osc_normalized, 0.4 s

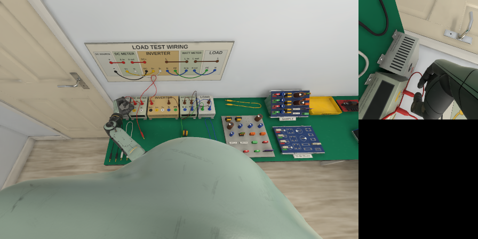R 555 491 97, 86 -38 -34, 40 91 2, 5, tips 22 39 128, 24 74 131, 8 52 88, -14 49 79. Base. Head 15 61. Camera 93 18 902, 46 12 -88, 26 -97 0

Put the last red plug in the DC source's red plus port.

[-0.143, 0.004, 0.174, -0.028, 0.303, 0.135, 0.92, 0.000, 0.000, 0.000, 0.000, 0.000, 0.000, 0.000, -0.002, 0.006, 0.000, 0.000, 0.000, 0.000, 0.000, 0.000, 0.000, 0.000]
